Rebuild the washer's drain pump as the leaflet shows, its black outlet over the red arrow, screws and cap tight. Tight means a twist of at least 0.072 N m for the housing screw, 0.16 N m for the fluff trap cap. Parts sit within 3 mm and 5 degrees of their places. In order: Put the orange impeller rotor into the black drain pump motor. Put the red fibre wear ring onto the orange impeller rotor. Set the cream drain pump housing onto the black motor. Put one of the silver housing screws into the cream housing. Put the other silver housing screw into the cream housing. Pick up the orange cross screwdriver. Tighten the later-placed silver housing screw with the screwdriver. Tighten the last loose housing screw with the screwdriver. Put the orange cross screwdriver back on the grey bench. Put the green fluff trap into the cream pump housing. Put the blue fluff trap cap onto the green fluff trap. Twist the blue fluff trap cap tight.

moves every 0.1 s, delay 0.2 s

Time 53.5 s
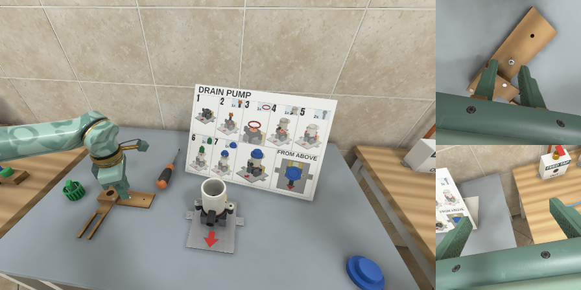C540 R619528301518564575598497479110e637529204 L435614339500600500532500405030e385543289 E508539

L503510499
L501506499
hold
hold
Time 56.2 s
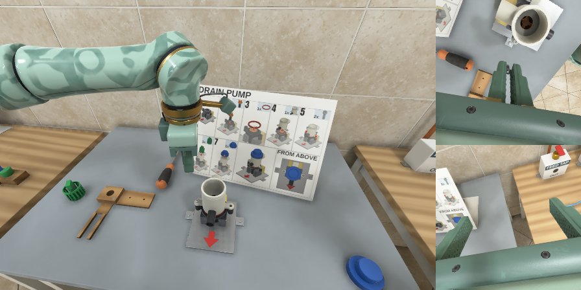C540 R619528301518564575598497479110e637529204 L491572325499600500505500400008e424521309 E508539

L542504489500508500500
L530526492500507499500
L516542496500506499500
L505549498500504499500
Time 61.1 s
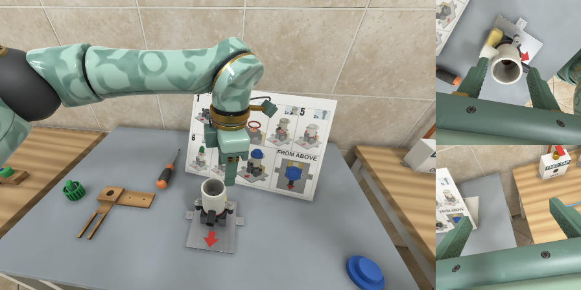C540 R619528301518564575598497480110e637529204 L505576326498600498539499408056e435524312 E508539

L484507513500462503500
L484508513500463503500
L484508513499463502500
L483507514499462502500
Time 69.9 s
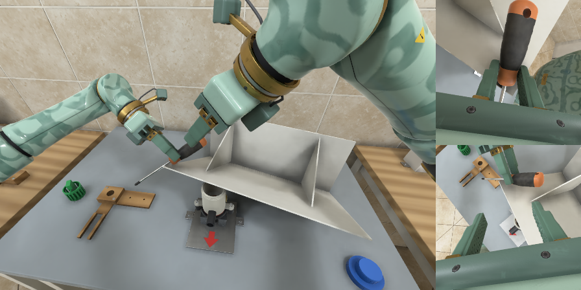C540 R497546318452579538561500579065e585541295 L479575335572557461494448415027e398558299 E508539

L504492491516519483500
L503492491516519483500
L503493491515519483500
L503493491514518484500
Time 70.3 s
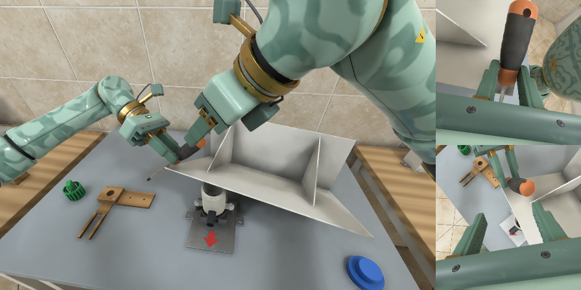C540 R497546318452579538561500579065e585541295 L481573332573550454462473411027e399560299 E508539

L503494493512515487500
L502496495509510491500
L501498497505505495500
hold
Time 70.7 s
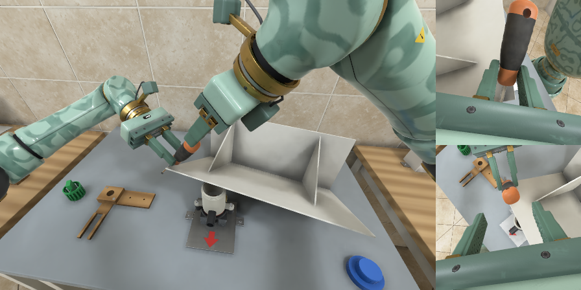C540 R497546318452579538561500579065e584541295 L482571329571545446440498420027e401560301 E508539

L500499499
L500499499500500500500
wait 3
R500499499 L501499499
hold
hold
R496505502
R492512506
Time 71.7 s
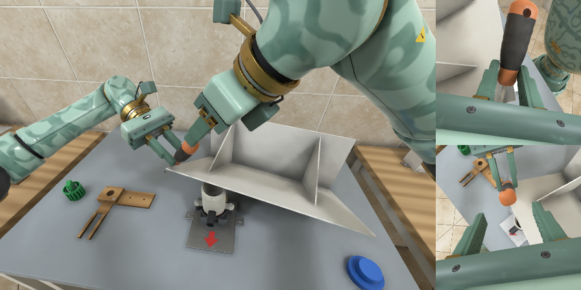C540 R497546318452579538561500579065e584541295 L482570329571545446439500421027e402560301 E508539

R487519511500500501500
R484524513
R484525513
R485524512
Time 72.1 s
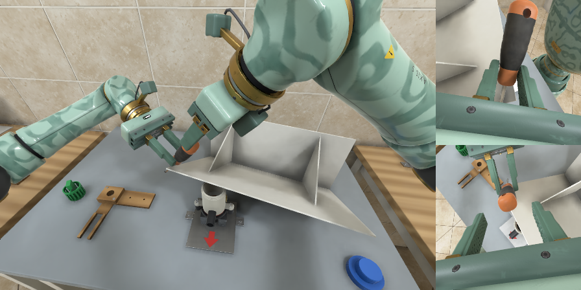C540 R492554322451579537561500579065e581546296 L482570329571545446439500421027e402560301 E508539

R488519508
R492512505
R496506502
hold
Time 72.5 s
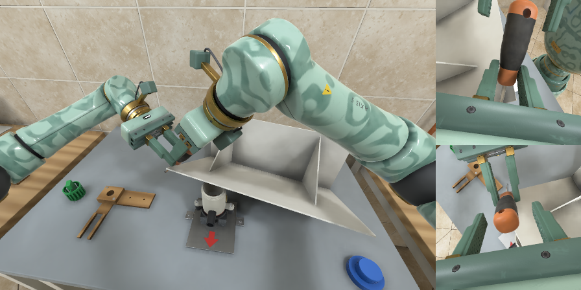C540 R486562326451579537561500579065e577551296 L482570329571545446439500421027e402560301 E508539

R500499500
hold
R500500499
R498505500
R495510501
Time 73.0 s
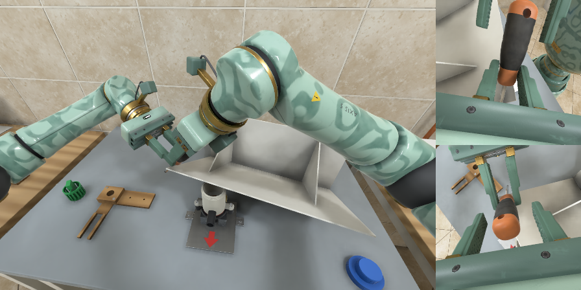C540 R486563327451579538561500579065e577552296 L482570329571545446439500421027e402560301 E508539

R494511502
R495510501e500501500
R497506500
hold
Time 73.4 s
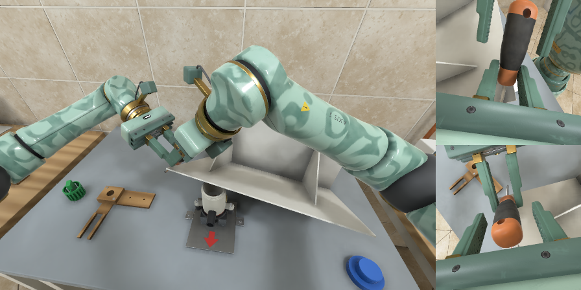C540 R483568327451579538561500579065e576554296 L482570329571545446439500421027e402560301 E508539

hold
R501499499500500500460
R501499499500500500460
R500500500500500500460
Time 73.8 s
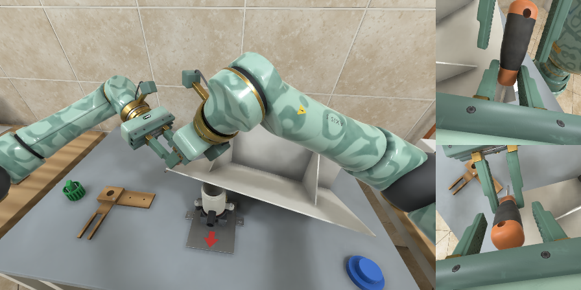C540 R483568327451579538561500579041e576553296 L482570329571545446439500421027e402560301 E508539

R500500500500500500467
hold
hold
L500499498500501500527
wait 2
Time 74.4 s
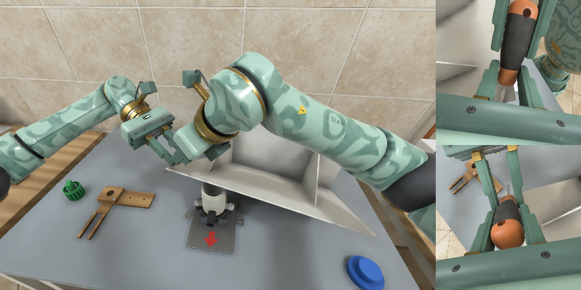C540 R483568327451579537561501579033e576554296 L482570329571545446439500421027e402560301 E508539

hold
L496497503
L488492510
L478486517
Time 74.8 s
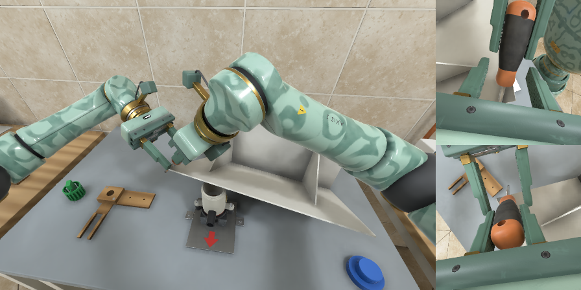C540 R483568327451579537561500579033e576554296 L482570329571545445439500421054e402560301 E508539

L470481522
R501496498500496499500 L470480522
R504490497502489496500 L477484517
R509484496503480493500 L487490510
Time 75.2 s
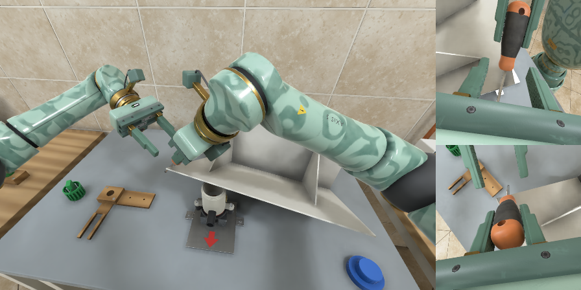C540 R484568327451579536559500581033e576553296 L470563338571545445439500421054e402552303 E508539

R513478494504472490500 L495496504
R515474493505467488500 L499499500
R515472492506465488500
R516473492506465488500
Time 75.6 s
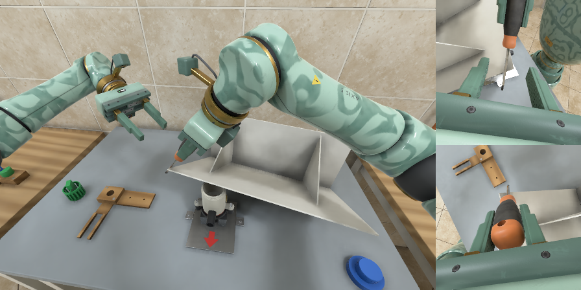C540 R489559325451585521523489597033e579542296 L466560341571545445439500421054e403549304 E508539

R516473493506464488500e498464496
R516472494506464488500e493463495
R517472493506464487500e492460492
R517473494506465487500e491460490
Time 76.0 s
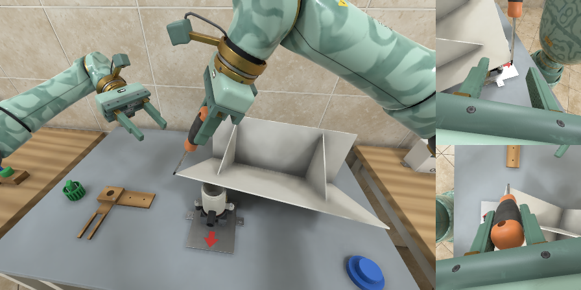C540 R496547323461592505467481592033e579525295 L466560341571545445439500421054e403549304 E508539

R517473494506465488500
R517475495506465488500
R518479496506464487500
R518491497506465488500
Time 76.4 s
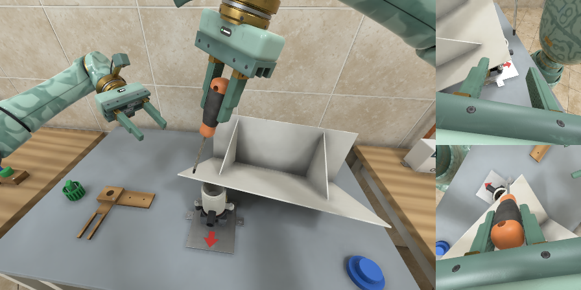C540 R503537321477597497426485566033e574508289 L466560341571545445439500421054e403549304 E508539

R517509497506467489500
R514526499505474491500
R508539500502486494500
R503546500501495497500
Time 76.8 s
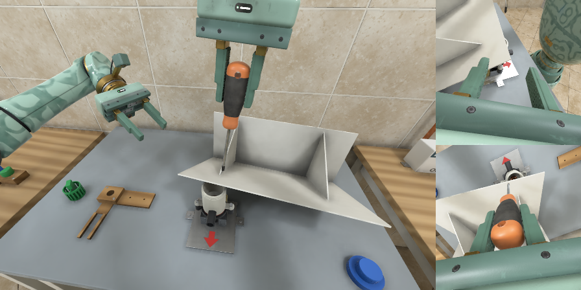C540 R511537320496600499402497520033e574502286 L466560341571545445439500421054e403549304 E508539

R500546500e510532514
R500540498e509530512
R499532498e505521508
R496525502
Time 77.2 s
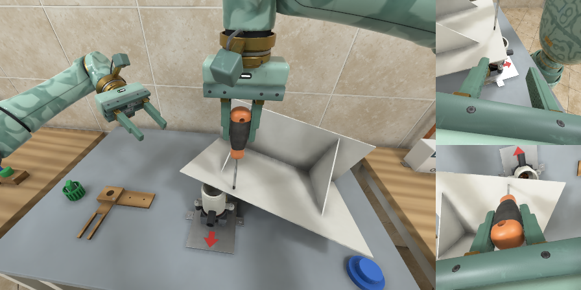C540 R513557320503600500401503512034e576512291 L466560341571545445439500421054e403549304 E508539

R496516503
hold
R499498500501500504500
R500497499501500503500
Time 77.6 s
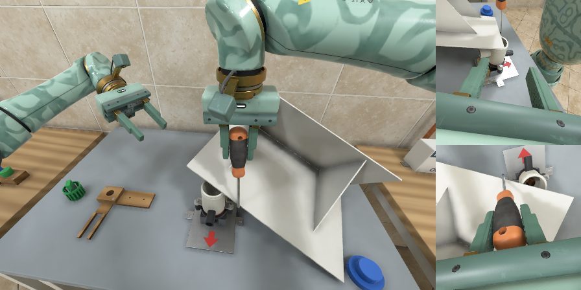C540 R512563320503600499401503511034e578515291 L466560341571545445439500421054e403549303 E508539

hold
hold
hold
R500500501
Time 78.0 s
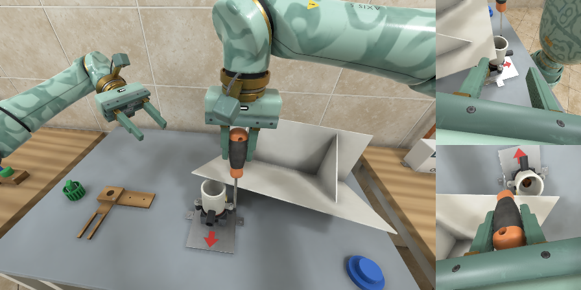C540 R512563320499600500401499511034e579516292 L466560341571545445439500421054e403549304 E508539

R500506516
R498512529500500499500
R498511522
R500506508500501500500
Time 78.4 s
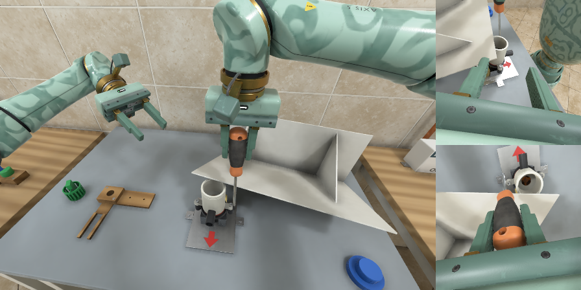C540 R512565325500600500401500511034e575518293 L466560341571545445439500421054e403549304 E508539

R503503501500508500500
R505502499500516500500
R505503498500519500500
R505503498500519500500
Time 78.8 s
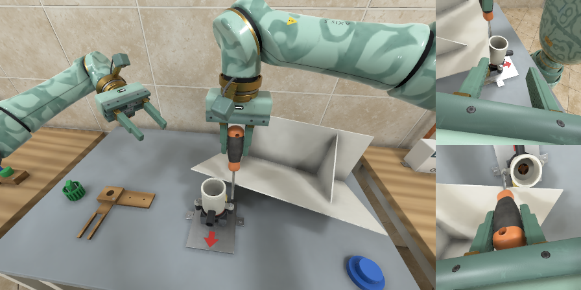C540 R513568329500600500403500524034e576519294 L466560341571545445439500421054e403549304 E508539

R506503497500519500500
R505502496500519500500
R503503496500519499500
R503503497499519499500
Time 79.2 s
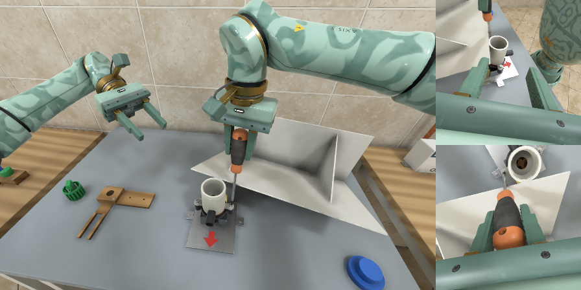C540 R515569328500600500414500551034e579521294 L466560341571545445439500421054e403549304 E508539

R504503497499518500500
R503503495500518500500
R503503495500519500500
R503502495500519500500
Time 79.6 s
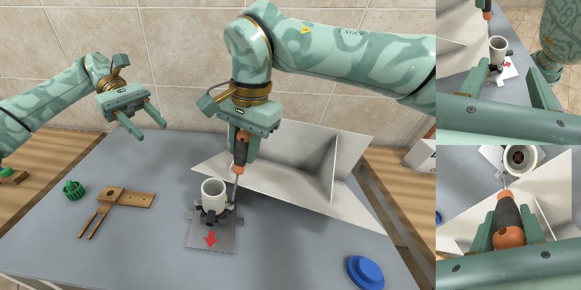C540 R516569327500600500432500573034e580522293 L466560341571545445439500421054e403549304 E508539

R502503495500519500500
R502502494500519500500
R501502494500519500500
R501503496499519500500
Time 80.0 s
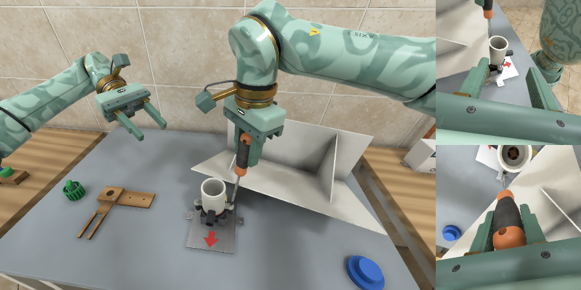C540 R518569325501600500456500590034e582523293 L466560341571545445439500421054e403549304 E508539

R502503496499519501500
R501503494500519501500
R500502495500519500500
R499502495500519500500
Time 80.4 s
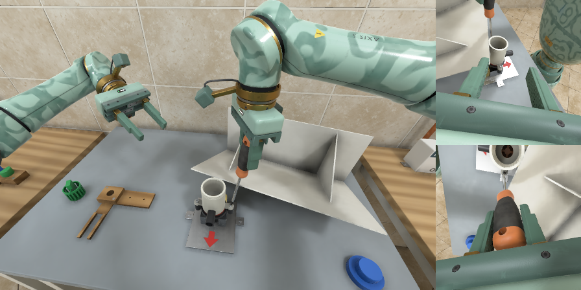C540 R519569323500600500481500598034e584524293 L466560341571545445439500421054e403549304 E508539

R499502495500519500500
R499503495500519500500
R498502495500519500500
R498502494501518500500
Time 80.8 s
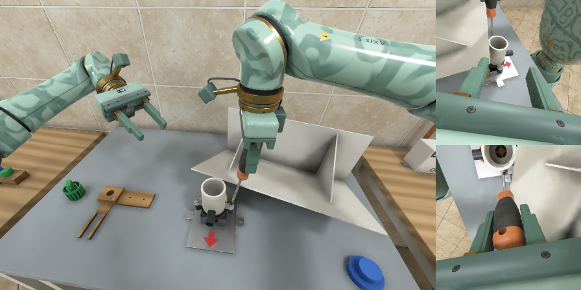C540 R519569321501600499514501599034e584525293 L466560341571545445439500421054e403549304 E508539

R498503494501518500500
R498502496500519500500
R497502496500519500500
R497502496500519500500
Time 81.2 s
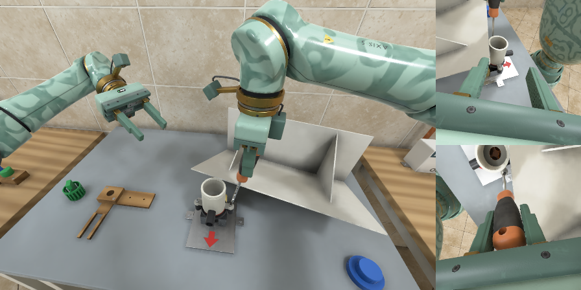C540 R518569319501600500538500592034e585527294 L466560341571545445439500421054e403549304 E508539

R497502496500519500500
R497502497500519500500
R496503496501519500500
R496502496501518500500
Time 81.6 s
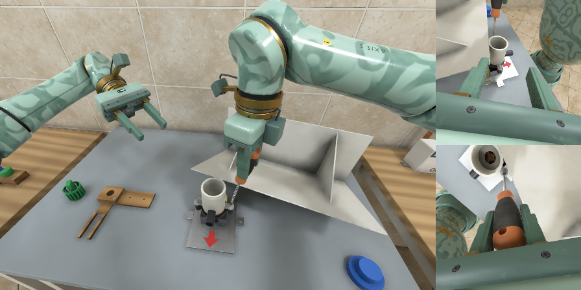C540 R517569317501600499566500575034e584528294 L466560341571545445439500421054e403549304 E508539

R498502499500511500500
hold
hold
hold
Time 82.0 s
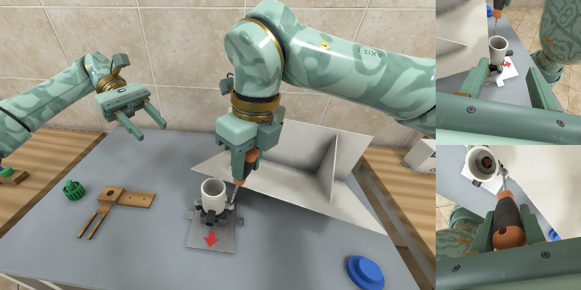C540 R516569316500600499578500562034e583529294 L466560341571545445439500421054e403549304 E508539

R499494500
R500490500501496500500
R504492504501480501500
R507496508501463501500
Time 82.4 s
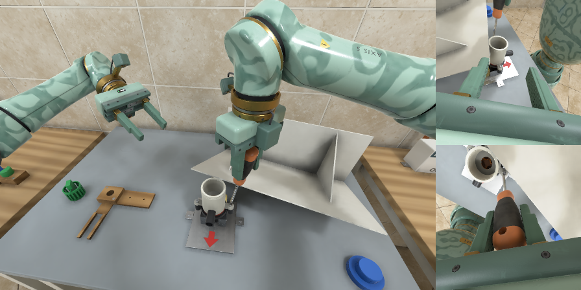C540 R516567316501600500578500563034e583527294 L466560341571545445439500421054e403549304 E508539

R506498510501456500500
R504499510501454500500
R501499510501454500500
R499499512500454500500e494494500
